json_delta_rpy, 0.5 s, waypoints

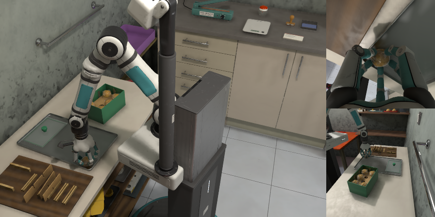R 390 196 33, 0 0 -100, -1 -100 0, 41, tips 0 -28 147, 27 -9 147, 17 24 147, -17 23 147, -28 -9 147. Base. Camera -548 920 1223, 45 -65 -62, -82 -57 0

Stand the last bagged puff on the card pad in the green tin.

{"arm": {"position": {"x": 12.8, "y": -19.1, "z": 52.7}, "rotation": {"roll": 0.0, "pitch": -0.1, "yaw": -5.3}, "grip": 0.16, "thumb": {"thumb_x": 0.0, "thumb_y": 4.3, "thumb_z": -1.1}, "index": {"index_x": -5.0, "index_y": 1.7, "index_z": -2.2}, "middle": {"middle_x": -2.5, "middle_y": -4.4, "middle_z": -1.9}, "ring": {"ring_x": 2.6, "ring_y": -3.9, "ring_z": -2.0}, "little": {"little_x": 4.4, "little_y": 1.1, "little_z": -1.4}}, "base": {"forward": -0.1, "left": -0.1, "turn_left": 0.0}}
